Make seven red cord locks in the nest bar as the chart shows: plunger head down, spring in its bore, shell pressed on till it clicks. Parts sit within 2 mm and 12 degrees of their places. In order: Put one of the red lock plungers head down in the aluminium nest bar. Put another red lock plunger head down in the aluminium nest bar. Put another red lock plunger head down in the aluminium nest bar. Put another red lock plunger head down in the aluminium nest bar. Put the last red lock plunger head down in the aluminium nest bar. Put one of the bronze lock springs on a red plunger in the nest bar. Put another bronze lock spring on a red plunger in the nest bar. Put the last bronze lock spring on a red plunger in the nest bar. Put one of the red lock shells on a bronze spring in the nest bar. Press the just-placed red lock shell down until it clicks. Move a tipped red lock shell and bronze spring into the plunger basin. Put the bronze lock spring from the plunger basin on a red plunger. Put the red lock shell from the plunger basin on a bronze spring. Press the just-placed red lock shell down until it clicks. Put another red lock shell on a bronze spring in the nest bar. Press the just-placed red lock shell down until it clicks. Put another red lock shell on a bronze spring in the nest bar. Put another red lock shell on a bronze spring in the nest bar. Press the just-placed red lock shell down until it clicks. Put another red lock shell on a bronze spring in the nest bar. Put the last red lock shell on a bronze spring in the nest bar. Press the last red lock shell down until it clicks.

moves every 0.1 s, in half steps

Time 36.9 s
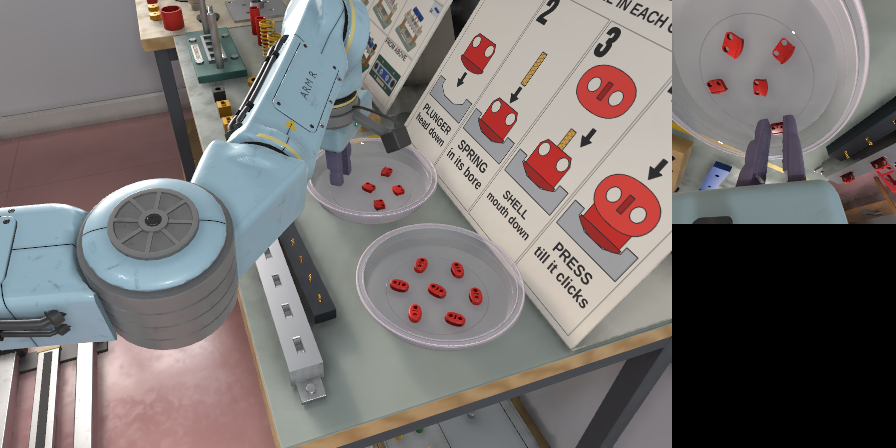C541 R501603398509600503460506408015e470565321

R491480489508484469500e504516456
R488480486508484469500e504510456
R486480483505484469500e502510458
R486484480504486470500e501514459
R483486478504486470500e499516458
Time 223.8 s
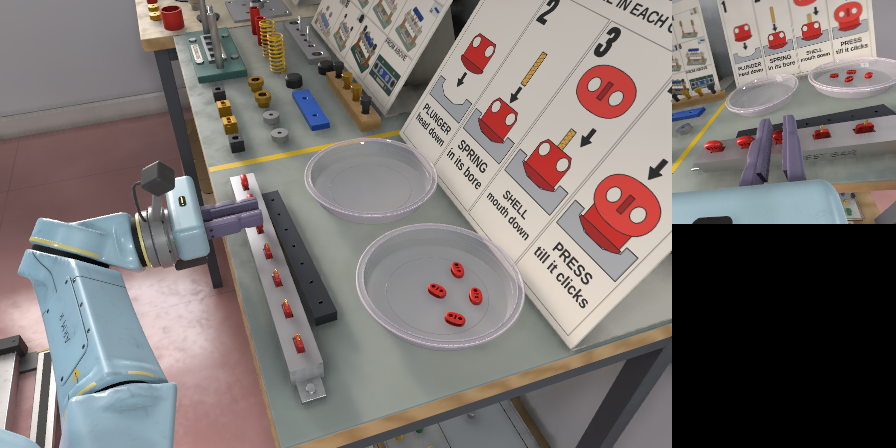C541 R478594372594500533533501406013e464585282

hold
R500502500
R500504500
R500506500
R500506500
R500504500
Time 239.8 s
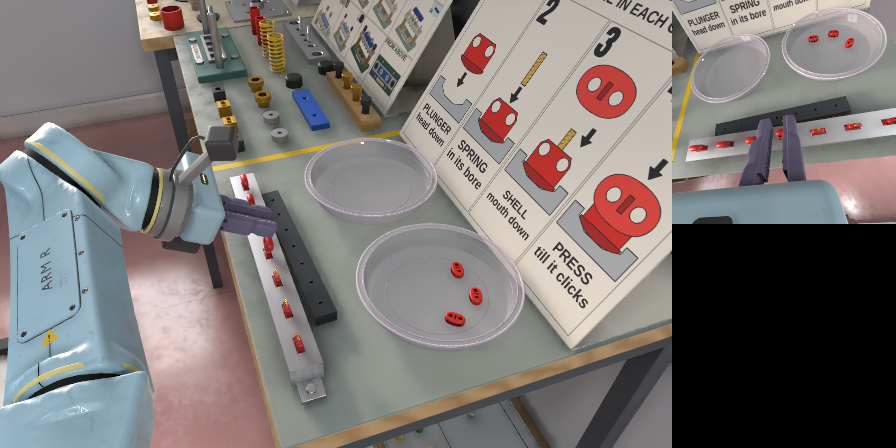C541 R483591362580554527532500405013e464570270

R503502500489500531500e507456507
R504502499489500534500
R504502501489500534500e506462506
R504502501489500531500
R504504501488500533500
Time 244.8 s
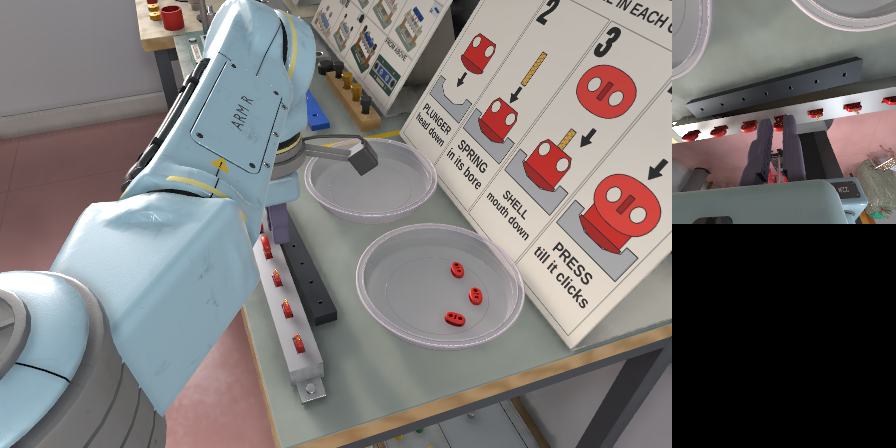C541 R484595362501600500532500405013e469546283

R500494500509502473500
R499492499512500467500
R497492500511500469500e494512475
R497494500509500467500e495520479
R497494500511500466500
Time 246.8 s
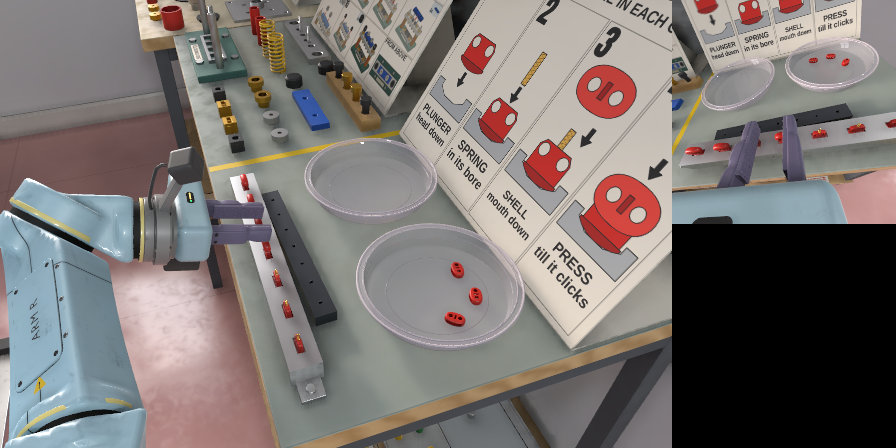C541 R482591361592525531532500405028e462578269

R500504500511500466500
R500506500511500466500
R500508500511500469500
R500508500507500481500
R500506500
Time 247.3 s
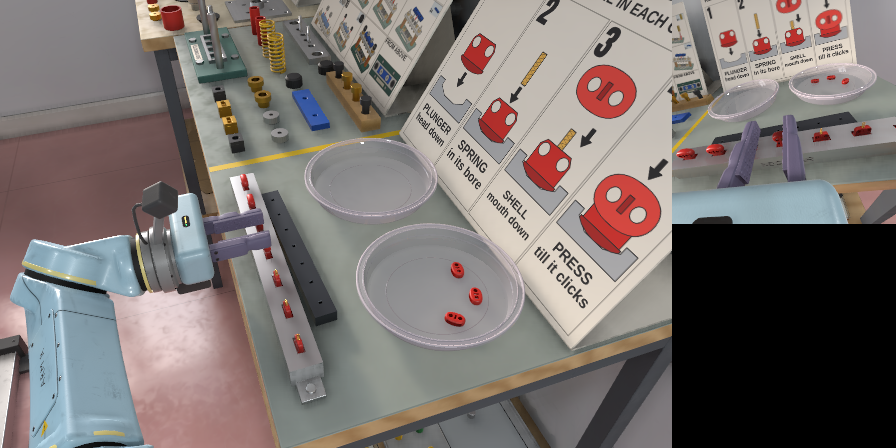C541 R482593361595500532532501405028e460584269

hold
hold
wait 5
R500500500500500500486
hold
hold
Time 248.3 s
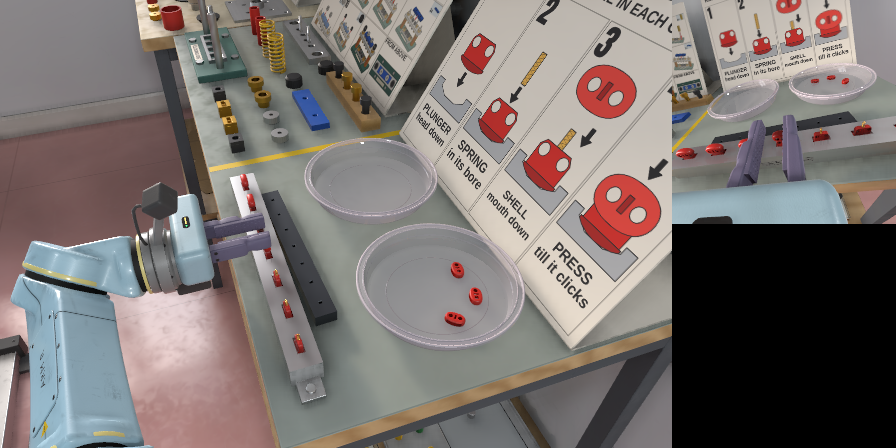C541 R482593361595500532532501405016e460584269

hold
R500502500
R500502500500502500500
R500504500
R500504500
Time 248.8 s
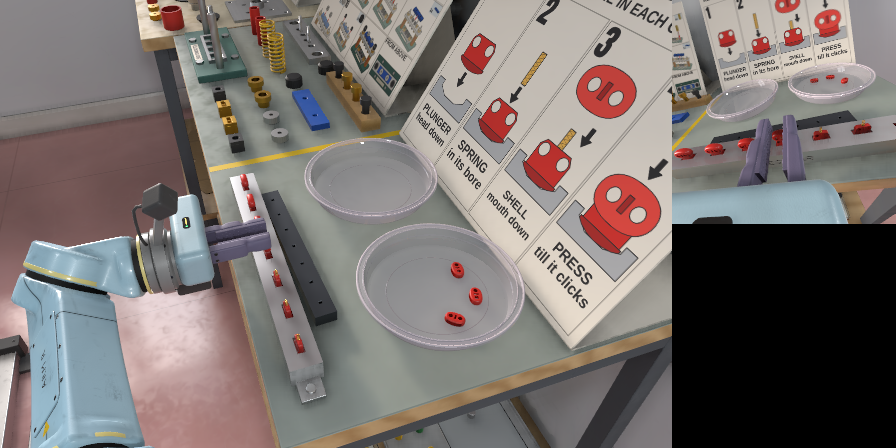C541 R482594361595500531531501405014e460585269

R500506500
hold
R500504500
R500506500
hold
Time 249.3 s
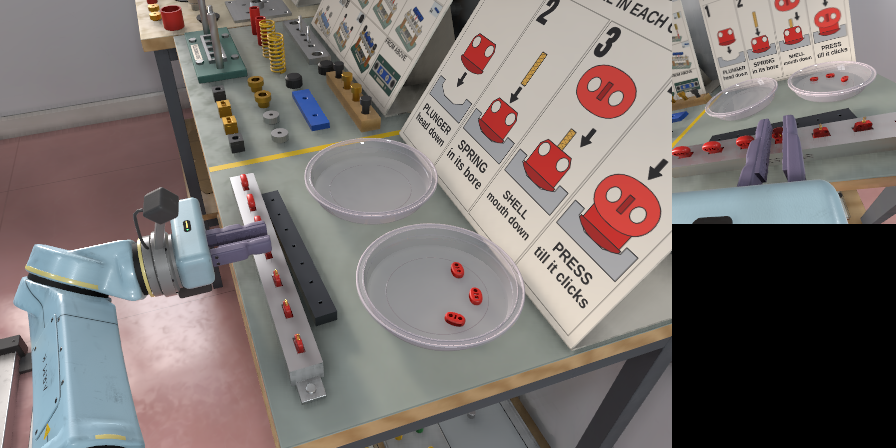C541 R482595361595500531531501405014e460586269

hold
hold
hold
R500498500
R500496500
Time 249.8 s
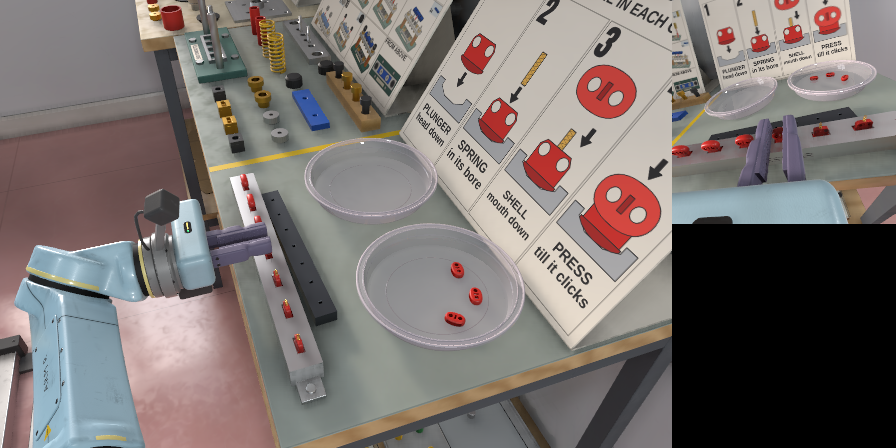C541 R482595361595500531531501405014e460586269

R500496500500500500506
hold
R500498500
hold
hold
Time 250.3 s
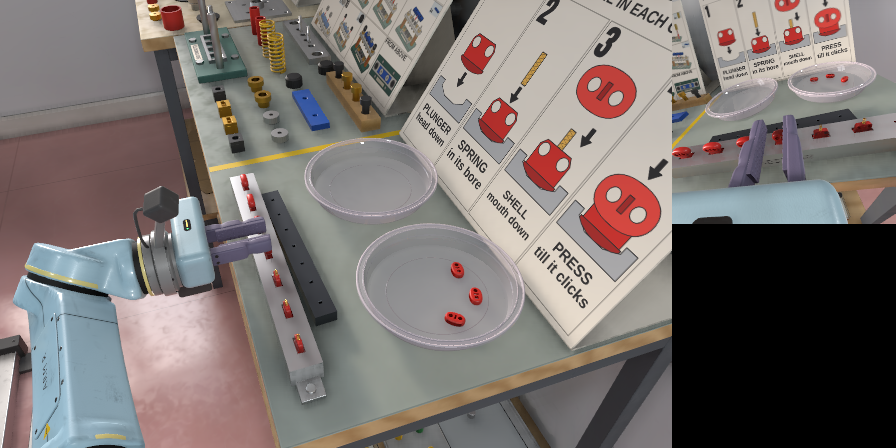C541 R482594361595500531531501405020e460585269

hold
hold
hold
R500500500500500500494
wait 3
R500502500
R500504500
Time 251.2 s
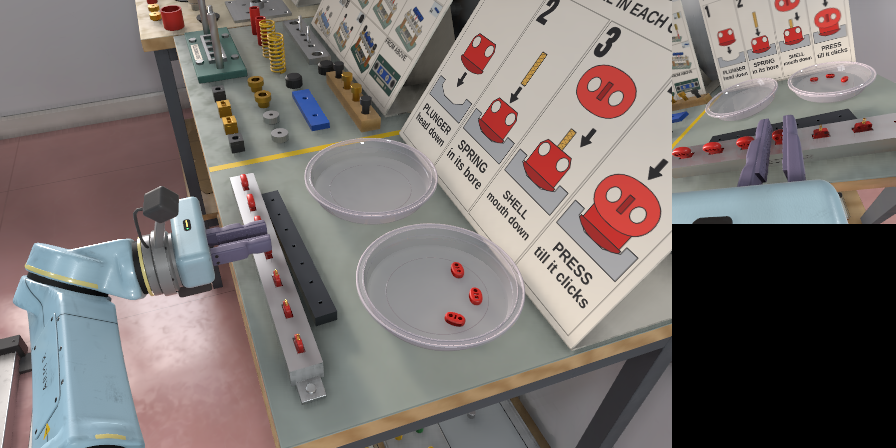C541 R482595361595500531531501405014e460585269

R500506500
R500506500
R500504500
hold
hold
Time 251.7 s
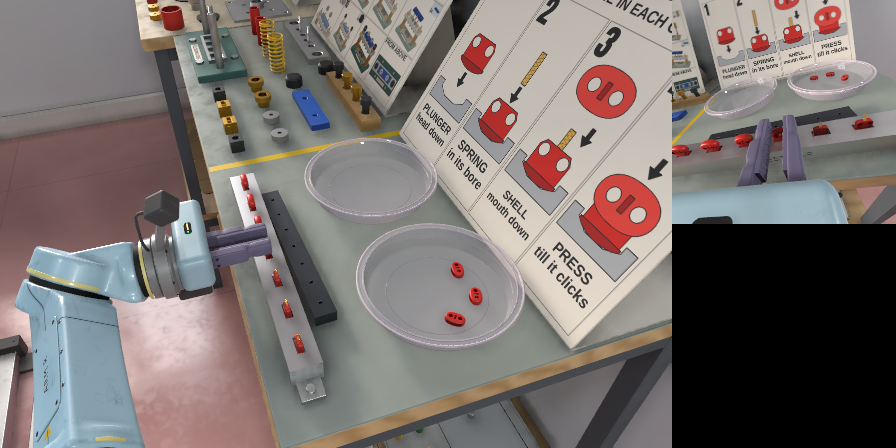C541 R482595361595500531531501405014e460586269

hold
hold
R500494500e503492503
R500492500500500500514
hold
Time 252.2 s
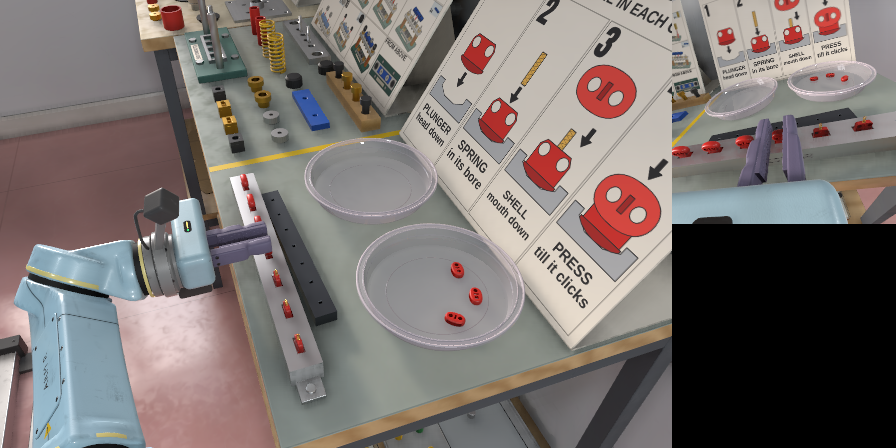C541 R482595361595500531531501405014e460585269

hold
hold
hold
hold
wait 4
R500492500
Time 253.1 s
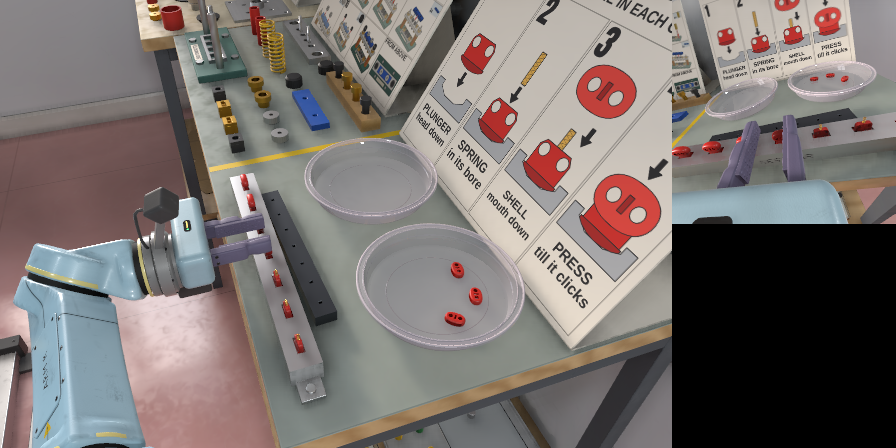C541 R482595361595500531531501405028e460585269

R500484500500500503500
R506484500497500514500
R511486500493500527500
R521490498493502533500e507468493
R528494497495502534500e508458491
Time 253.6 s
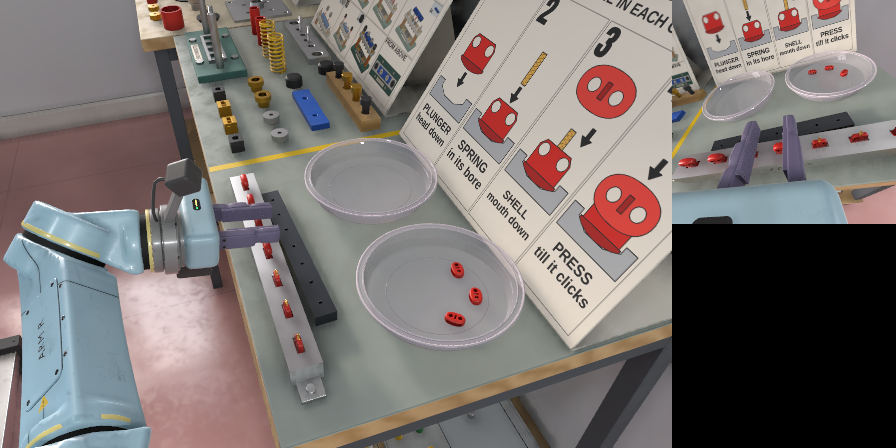C541 R485591361593520530530503405028e461581268

R537496497494502535500e508450489
R544498495494502535500
R549500495492502534500
R555502495492502534500
R558502495494502535500
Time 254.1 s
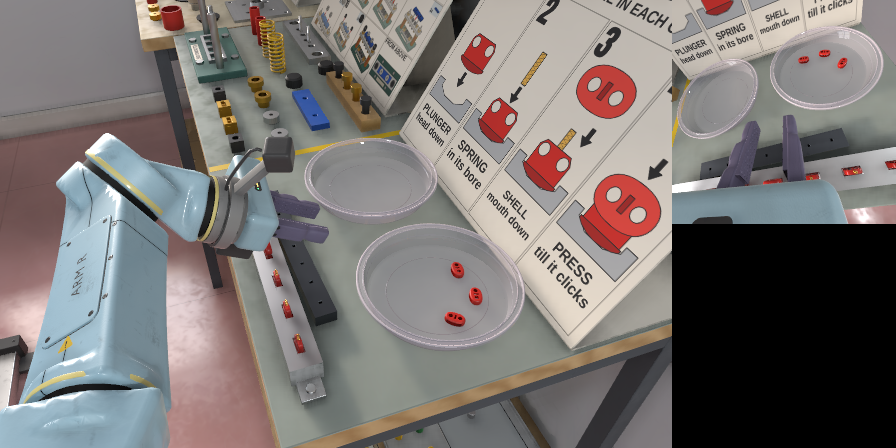C541 R498591360582551525526505404028e463565266

R561504495494502535500e504452501
R564504495492502534500e504464504
R566506495492502534500e507468515
R565508493492504534500e510472521
R561510495492504534500
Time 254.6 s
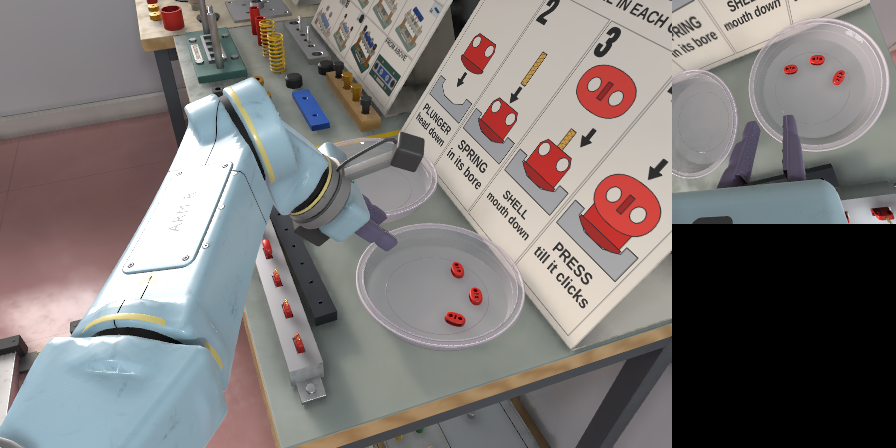C541 R516593358562576518522506403028e465555269

R558506495493504533500
R555510495492504531500e513486541
R554512496491504533500e515488551
R548510496491504533500e515488556
R540508497491506533500e514488561
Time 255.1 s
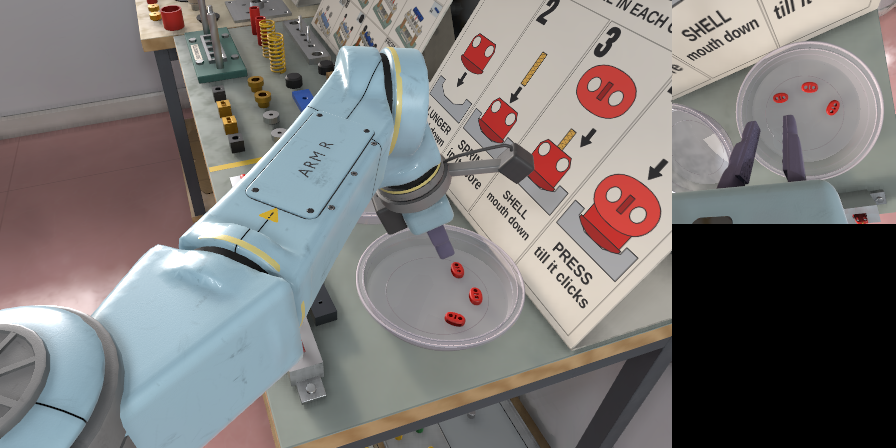C541 R530596357536593510516504401028e469550281

R531510497491506533500e515492568
R521512498489504534500
R513508498491504530500
R506508500495504517500
R503508500497502506500
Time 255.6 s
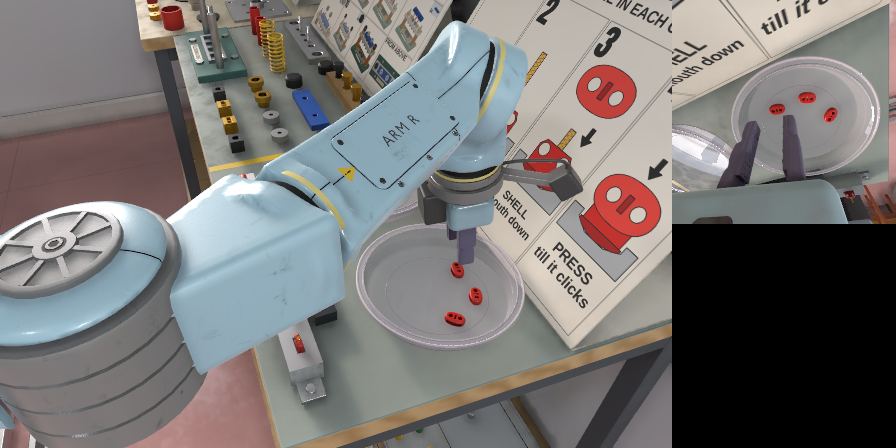C541 R534599357513599502512500401028e471549297

hold
hold
hold
R500502500
hold
hold
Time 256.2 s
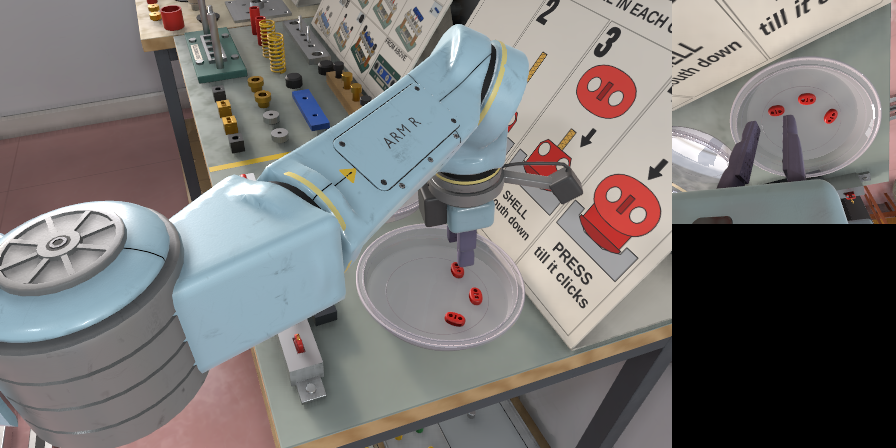C541 R534599357513599501512500401028e471549298

hold
R503516500
R506534500
R504536499
R500524500
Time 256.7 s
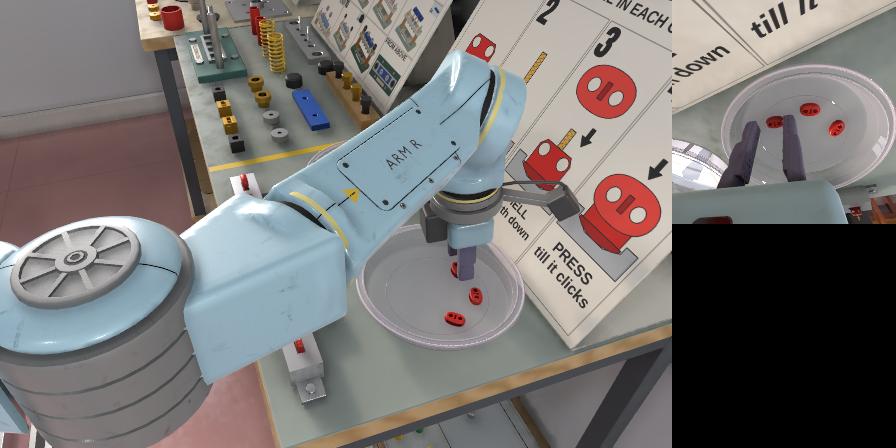C541 R535605357513599501512500401028e471552298

R500512500
R500508500
hold
hold
R500500500500500500491
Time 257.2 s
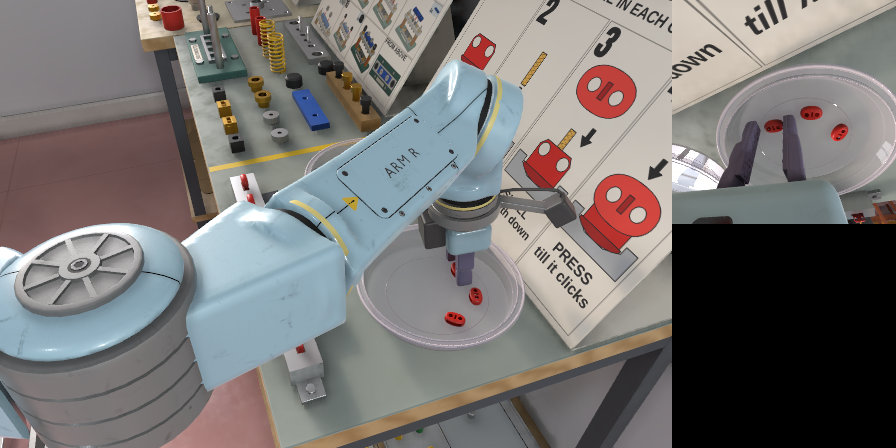C541 R535607357513599501512500401028e471553298

Re501508501
hold
R500500500
R500500500500500500496
hold
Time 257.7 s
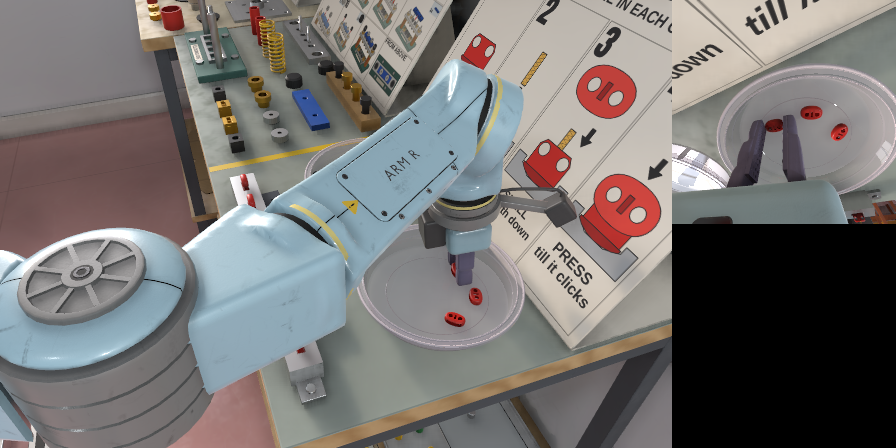C541 R535606357513599501512500401021e471554298

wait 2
R500492500
R500484500500500497500
R497482500504498487500
R493484499508496474500
R484484496511494469500e490506429
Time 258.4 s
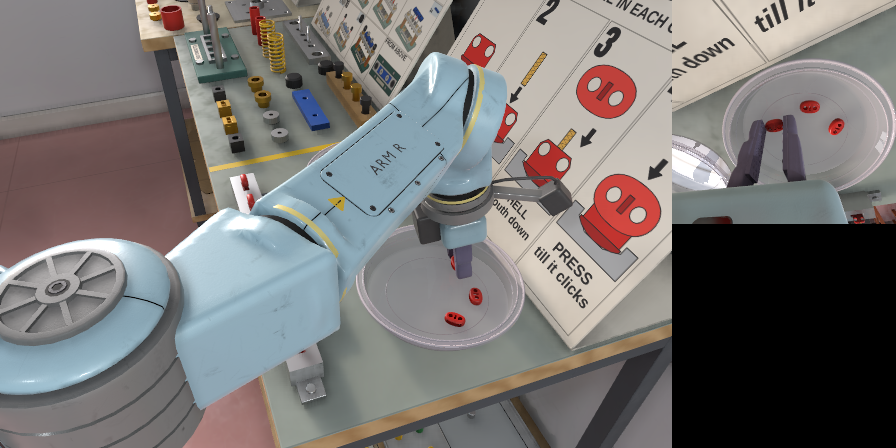C541 R534603357523597504513501401021e471552292

R477484498511494466500
R470486496511496466500
R465488494509496467500
R462486494509496467500e482514438
R455486495509496467500
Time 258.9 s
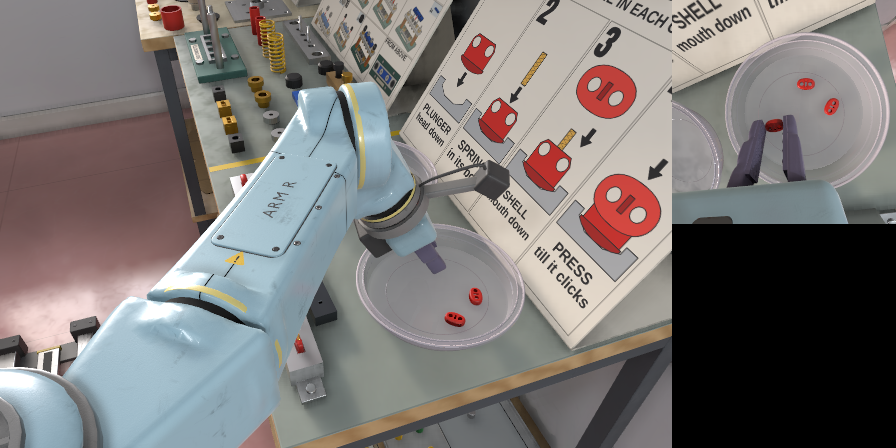C541 R526599355552584515519505402021e466554274

R450488494509496467500
R449488492509496467500
R448488491509496467500e479536455
R446490492507496467500e481546462
R446490492508498466500e481548468
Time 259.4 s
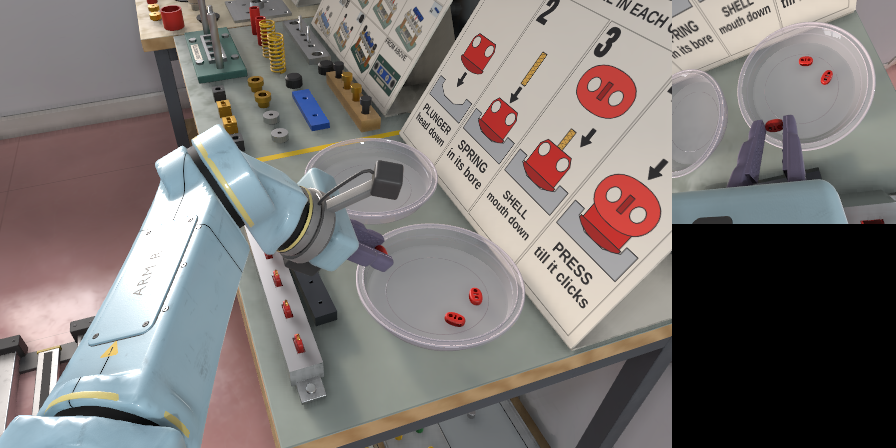C541 R511595353574563524525507403021e461562261

R446490492508498466500e481550473
R446492492508498466500
R449496492507498467500
R450494494506498465500
R456496494506498465500e484542490
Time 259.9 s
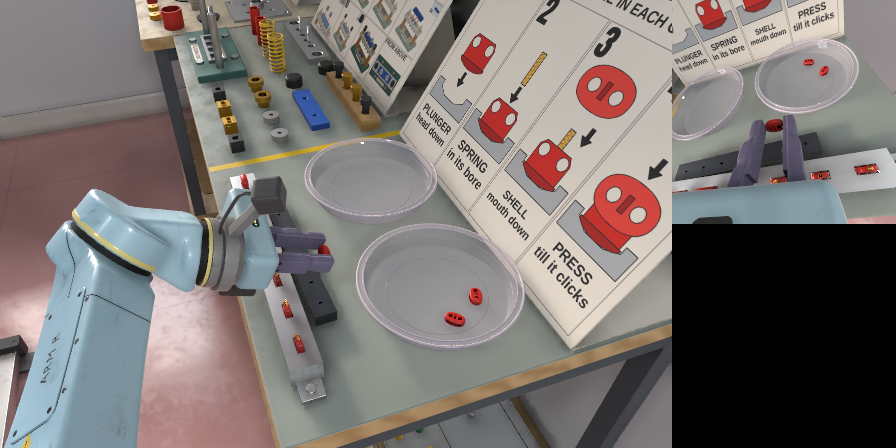C541 R497593351589534529529506404021e456576255

R460498495508498466500e490522493
R463500495508500466500e490528496
R469500495506500465500
R476502496505500466500
R483504497506500465500
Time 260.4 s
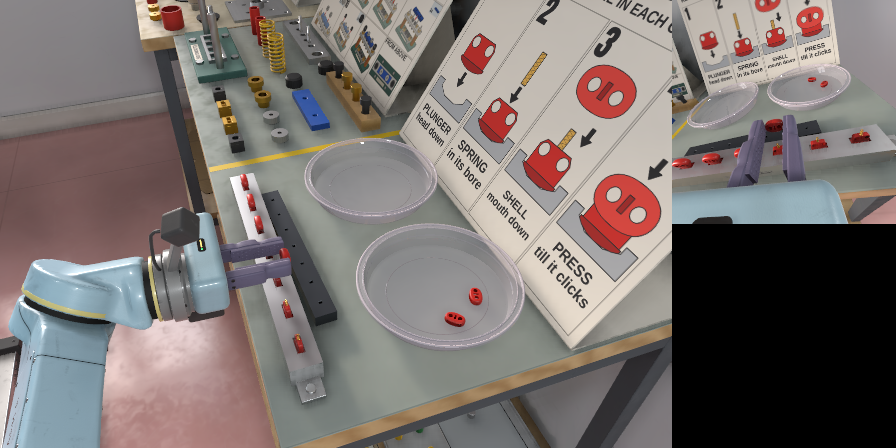C541 R487592350595503531531503405021e452585254

R490504499507500467500
R492508500505500480500
R492508500501500493500
R496506501
hold
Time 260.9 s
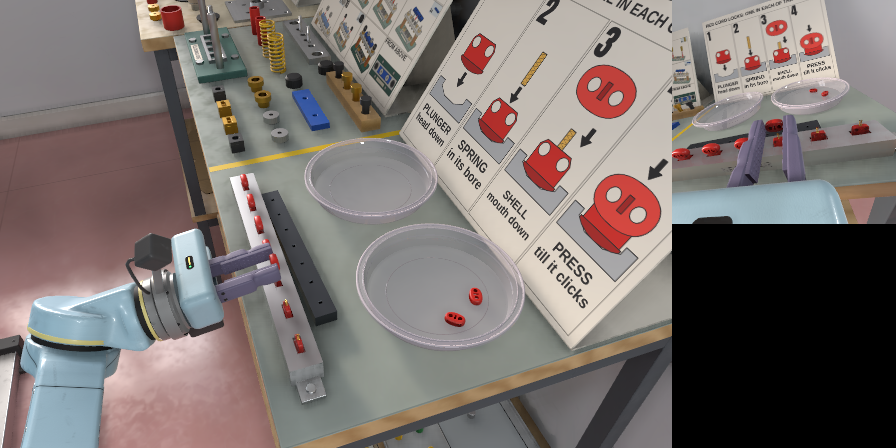C541 R485594350594487531531501405021e451589255

hold
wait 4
R499502499
hold
R501502499
hold
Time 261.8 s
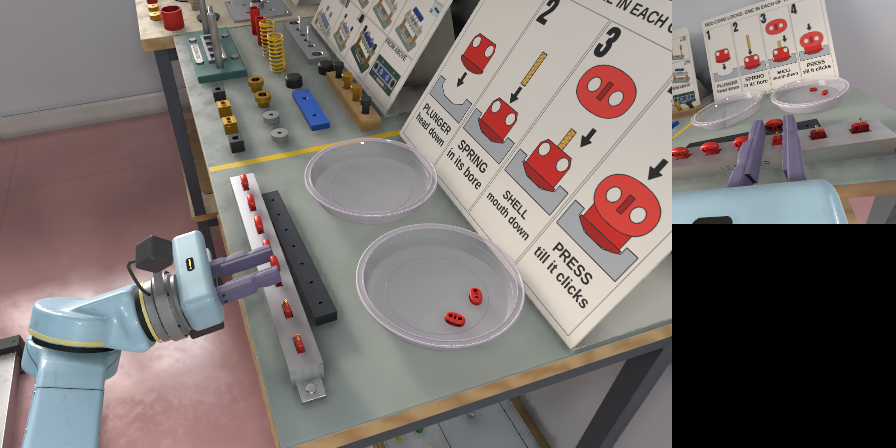C541 R485594350594487531531501405021e451590255

hold
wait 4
R499502501500500503500
R499504501497498506500
R500508500
R501510499
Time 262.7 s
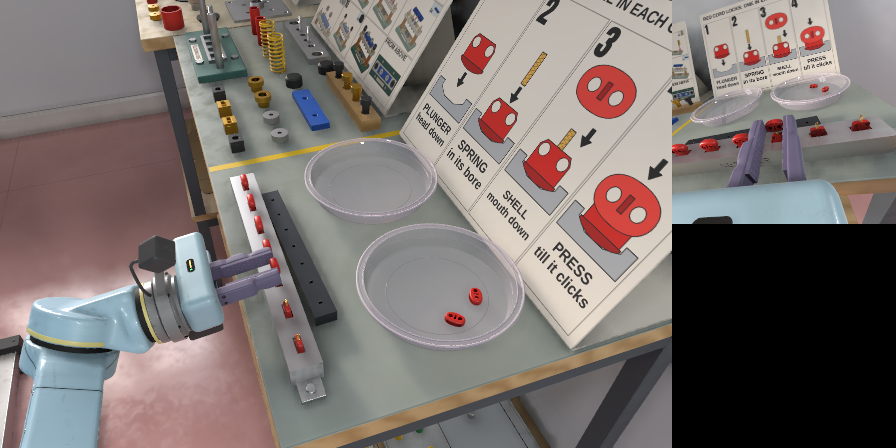C541 R485596350594490532532501405021e451589254

R500508500
R500506500
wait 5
R500500500500500500510
hold
hold
hold
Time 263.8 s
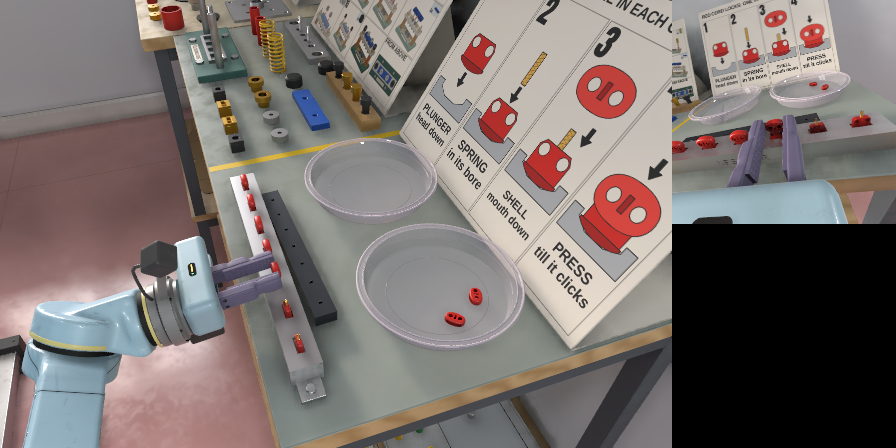C541 R485597350594490532532501405021e450590254

R500500500500500500507
hold
hold
R500500497
R500496497
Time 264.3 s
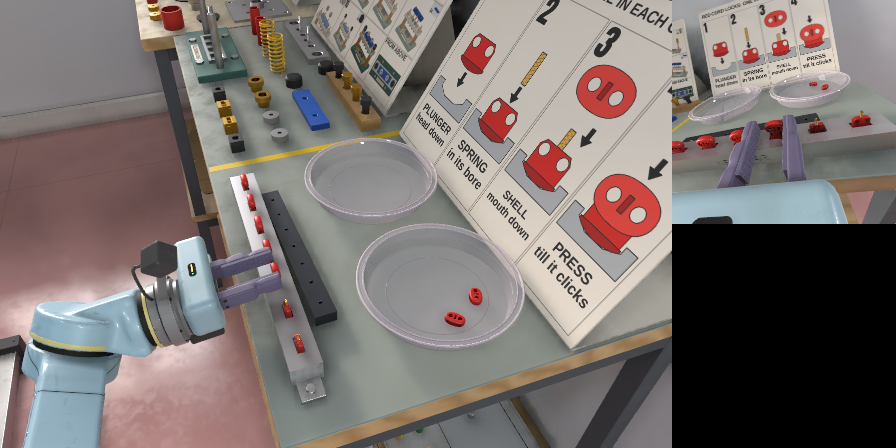C541 R485597349594490532532501405028e450590254

R501490499
R500486500e506488500
R500482500
R500486503497500506500
R502494510495502517500e512488511
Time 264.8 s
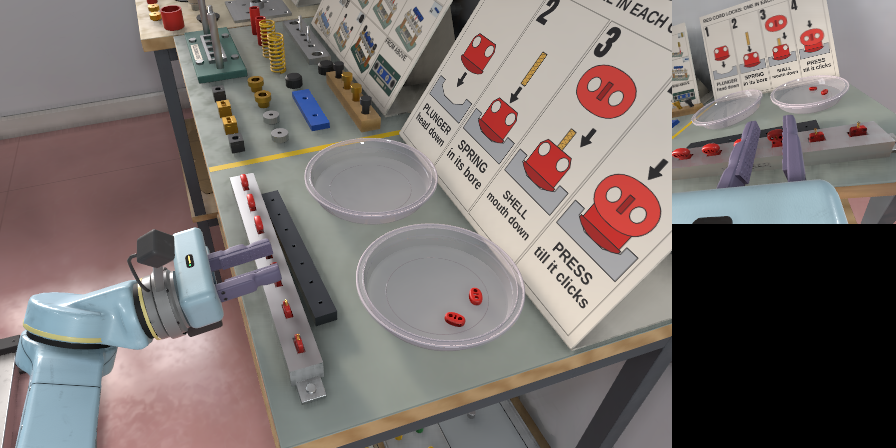C541 R485593349594491532532501405028e451587254

R500500511495502517500e516484512
hold
hold
R500500500499500501500
hold
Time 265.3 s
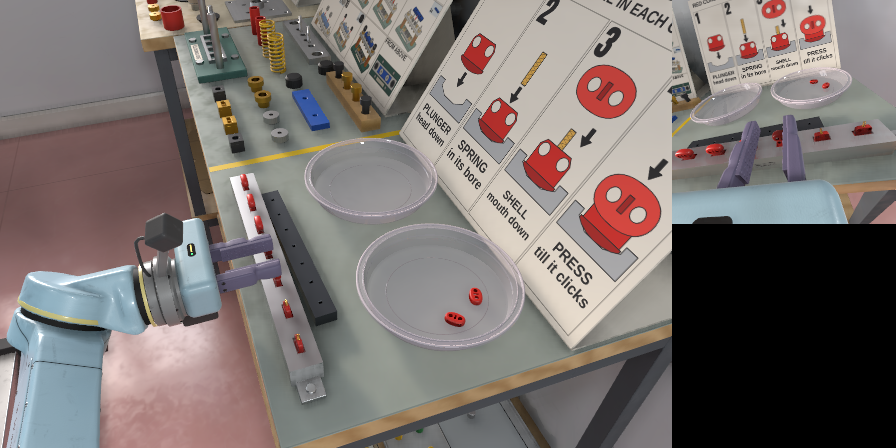C541 R485593351595500531531501405028e453585256

hold
hold
hold
R500500500500500500485
hold
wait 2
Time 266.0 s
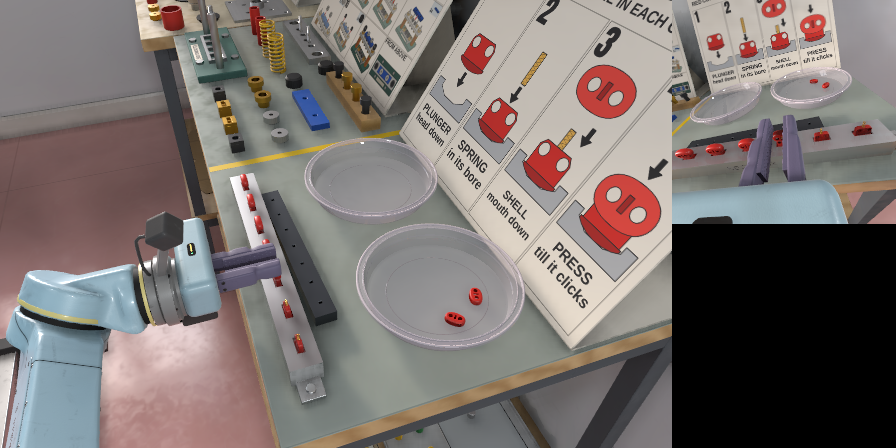C541 R485593351595500531531500405013e453585256

hold
R500502500
R500504500
R500506500
hold
R500504500
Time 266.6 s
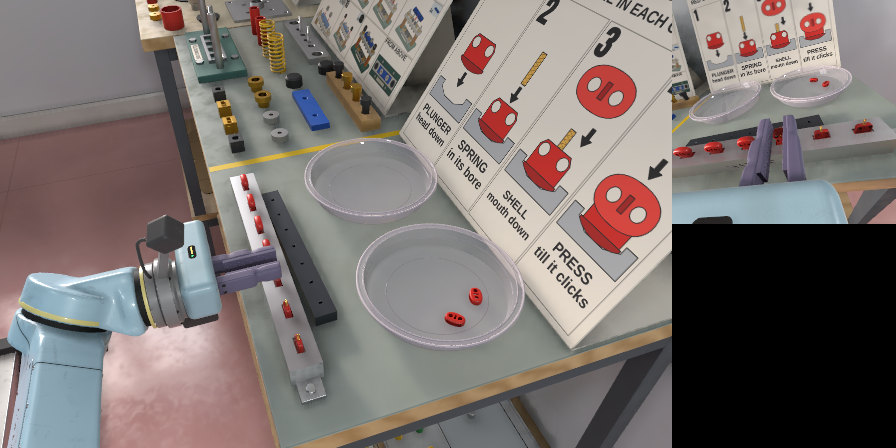C541 R485594351595500531531500405013e453585256

R500504500
R500506500
hold
hold
hold
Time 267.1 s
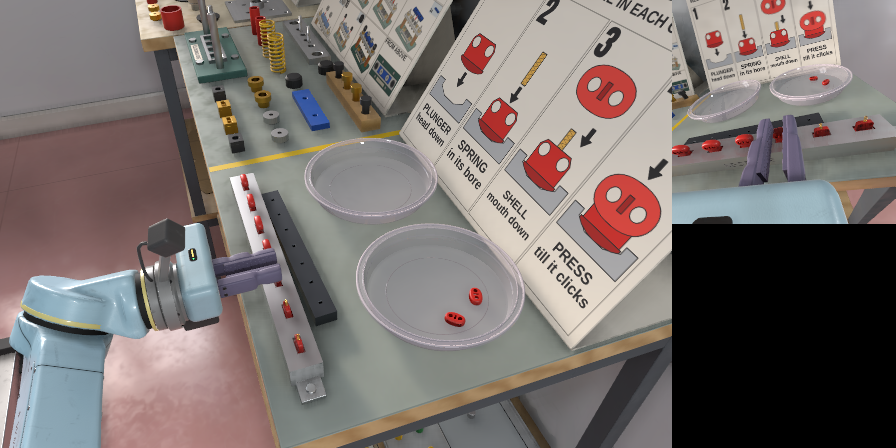C541 R485595351595500531531500405013e453586256

hold
R500498500
R500496500
R500494500500500500507
hold
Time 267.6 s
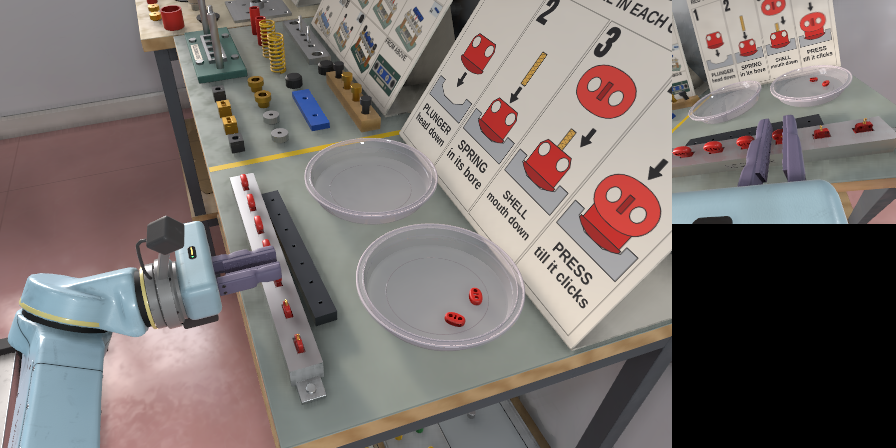C541 R485594351595500531531500405017e453586256

hold
hold
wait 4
R500500500500500500493
hold
hold
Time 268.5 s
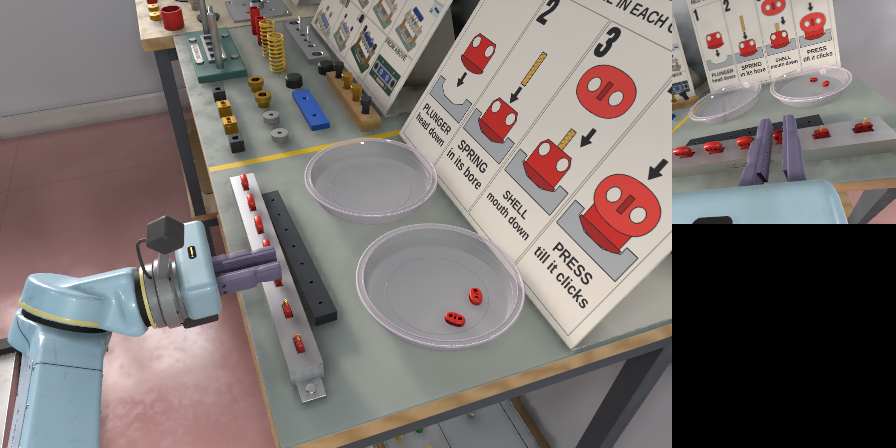C541 R485594351595500531531500405013e453586256

hold
R500502500
R500506500
R500506500
R500506500
hold
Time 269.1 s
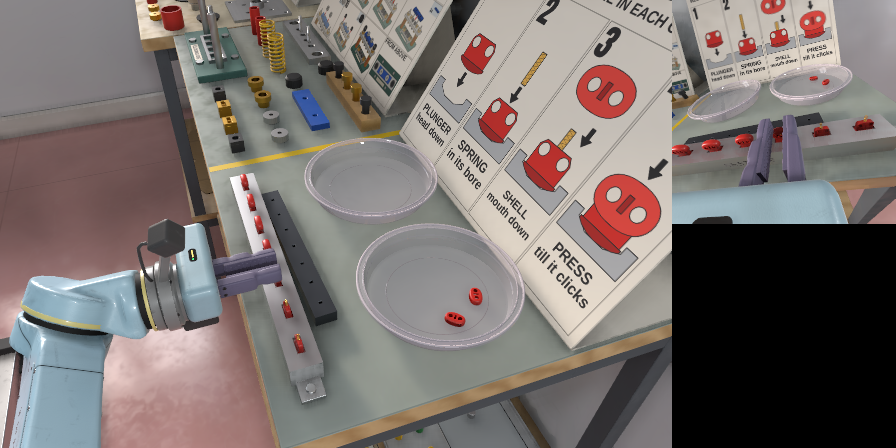C541 R485595351595500531531500405013e453586256

hold
hold
hold
R500500500
R500496500
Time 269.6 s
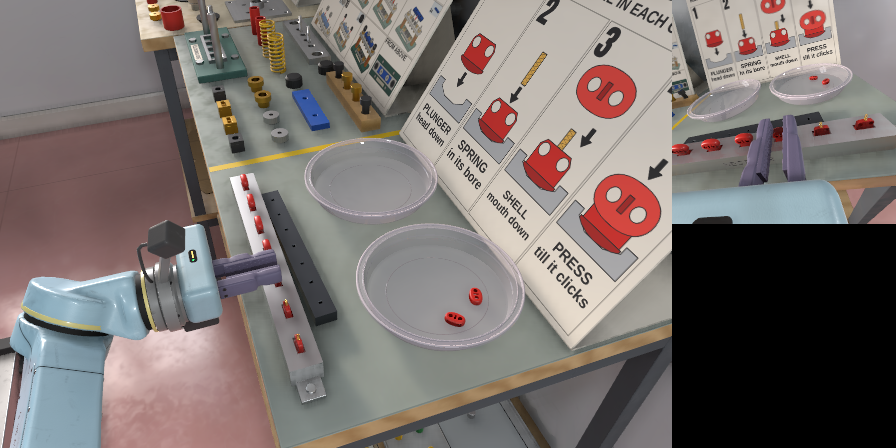C541 R485596351595500531531500405013e453586256

R500494500500500500515
R500494500
hold
hold
hold
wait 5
